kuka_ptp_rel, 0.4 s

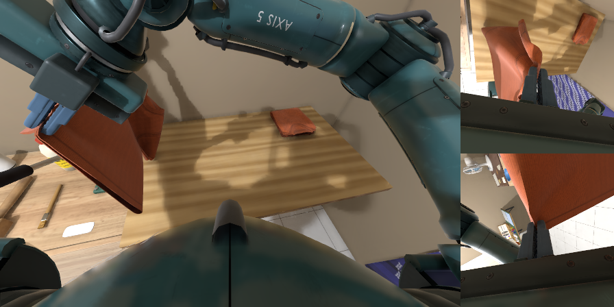R joints 102 2 -72 102 -77 50 -86, 265 231 1158, -16 80 -57, 11 -56 -82, 3. L joints 128 43 -102 52 -48 105 -148, 525 303 1234, 10 -48 -87, 19 -85 49, 4. Torso joints 351. Base. Head 0 49. Camera 108 0 1276, 66 0 -75, 0 -100 0

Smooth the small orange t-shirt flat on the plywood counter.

R: PTP_REL {A1 0.26, A2 -0.14, A3 0.47, A4 -0.38, A5 0.27, A6 0.15, A7 -0.16}
R: GRIP(0.0)
L: PTP_REL {A1 0.24, A2 -0.56, A3 0.25, A4 -1.08, A5 -0.04, A6 0.66, A7 -0.13}
L: GRIP(6.0)
